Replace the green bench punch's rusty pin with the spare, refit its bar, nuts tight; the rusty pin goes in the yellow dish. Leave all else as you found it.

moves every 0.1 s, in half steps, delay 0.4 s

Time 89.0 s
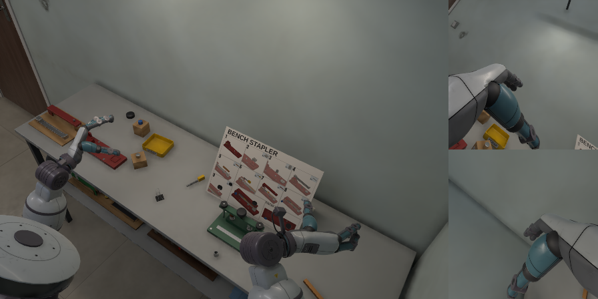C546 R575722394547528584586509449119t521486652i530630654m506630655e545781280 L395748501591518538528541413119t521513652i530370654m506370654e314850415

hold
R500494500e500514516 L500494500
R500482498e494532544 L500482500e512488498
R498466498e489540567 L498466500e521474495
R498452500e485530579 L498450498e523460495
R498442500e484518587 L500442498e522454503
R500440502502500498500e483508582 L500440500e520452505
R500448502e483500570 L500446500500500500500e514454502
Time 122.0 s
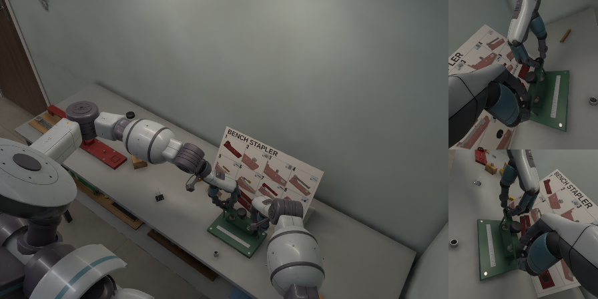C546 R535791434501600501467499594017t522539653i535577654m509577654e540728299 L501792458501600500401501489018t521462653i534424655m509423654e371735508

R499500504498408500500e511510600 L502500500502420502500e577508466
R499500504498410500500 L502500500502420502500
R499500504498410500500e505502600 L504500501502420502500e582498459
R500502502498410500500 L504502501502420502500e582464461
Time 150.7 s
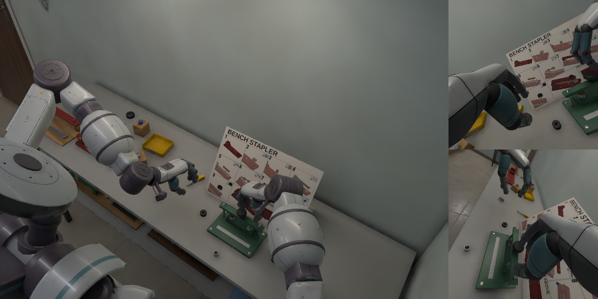C546 R524780442500600498448501586044t521526653i534590655m509590654e543726310 L467778468529594518446531422038t521472654i534413655m509413654e356692508

R498512500500500498500
hold
hold
hold
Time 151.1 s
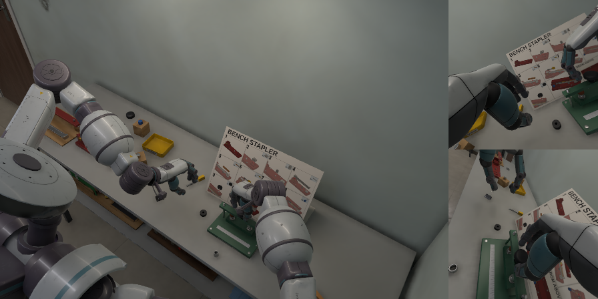C546 R519788447499600500459499591044t521526653i534590655m509590654e543729312 L466778468529594518446531422038t521472654i534413655m509413654e356692508

R502502498t500502500i500498500m500498500
R502502498t500505500i500495500m500495500
R502502498
Rt500504500i500495500m500495500
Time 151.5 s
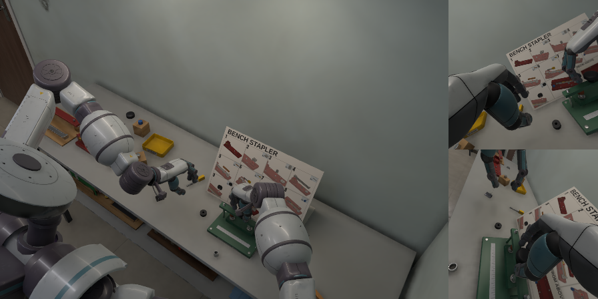C546 R519789447500600501459500591044t521526653i534590655m509590654e543729312 L466778468529594518446531422038t521472654i534413655m509413654e356692508

Rt500503500i500495500m500495500
Rt500503500i500495500m500495500
Rt499500500i500499500m499500500
Rt501512497i499495498m500496498
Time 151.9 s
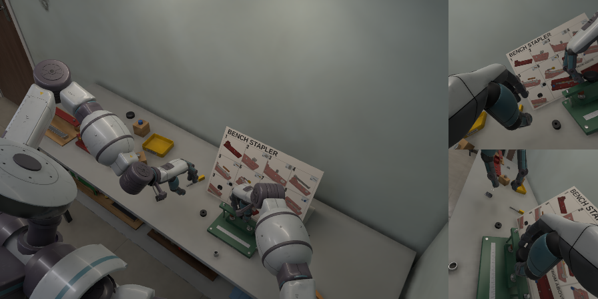C546 R519790446500600501459499591036t522530653i534586655m509586654e543729312 L466778468529594518446531422038t521472654i534413655m509413654e356692508

Rt502524493i498489497m499490496
Rt503532489i498484495m500486494
Rt503530490
Rt503530490i498483495m500485495
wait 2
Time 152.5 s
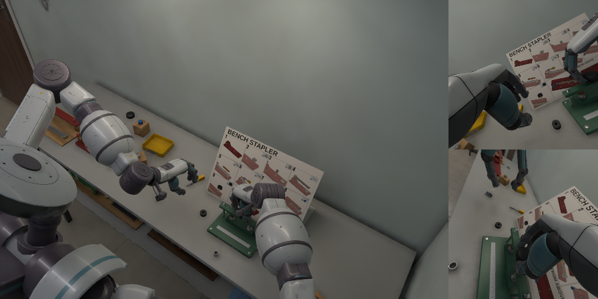C546 R519790446500600501459500591029t522533653i534583654m509583654e543729312 L466778468529594517446531422038t521472654i534413655m509413654e356692508

hold
R500496500 Lt500496500i500504500m500502501
R500490500 Lt500496499i500502500m501500500
R500478500 Lt501492498i499504499m500502499
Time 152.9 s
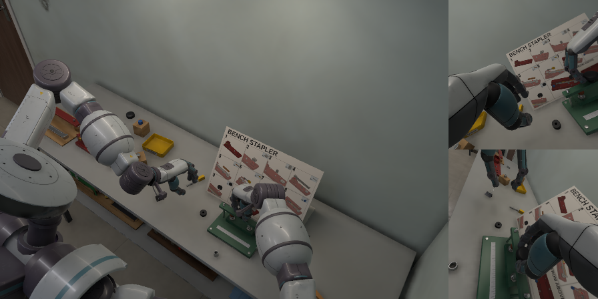C546 R519790446500600501459500591028t522534653i535582654m509582654e543729312 L466778468529594518446531422038t521472654i534413655m509413654e356692508

R500466500 L502500498t500498500i500501500m500502500
R500456500 L517500492t500497500i500502500m500502500
R500448498e500480498 L540500485502500502500t500493498i500504499m500504499e554496487
R507434493502502500500e499476490 L572502473503500506500t500501500i501500500m500501500e592490478
R519424480502504498500e495474475 L596500462505498509500i500499501e620490466
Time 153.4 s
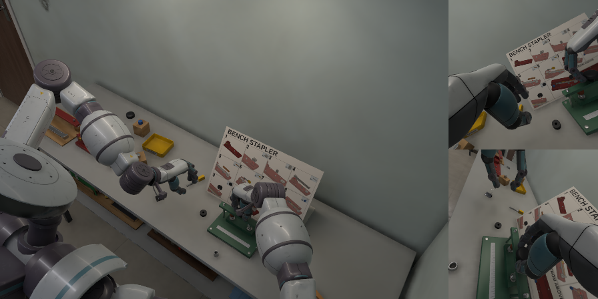C546 R519788446500600500459500591028t522534653i535582654m509582654e543729312 L467778468529594517446531422032t522467653i534416655m509414654e356692508

R545446452505510493500e486482438 L609502454505498511500i500498501e631492455
R569474424510516487500e475490402 L613502453503498510500e628494449
R583496406512520485500e466496380 L611506454503498508500e620506447
R585498404512520485500 L605508458505498509500e608512448
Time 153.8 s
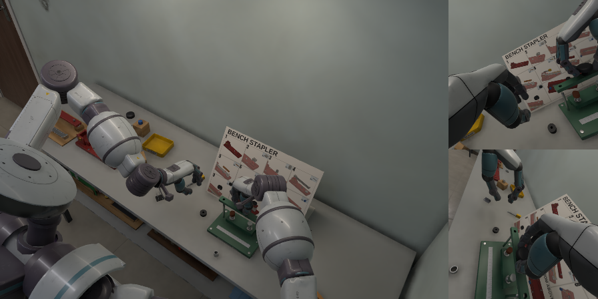C546 R519778446500600501460499592028t522533653i535582654m509582654e543726311 L474778465527594518445531422023t522462652i534419654m509418653e365692506

R583502406510520483500 L581532466e589522455
R583502408510518483500 L555548479504500503500
R580500412510518483500 L528554490
R576500415510518485500 L508548497500500500500
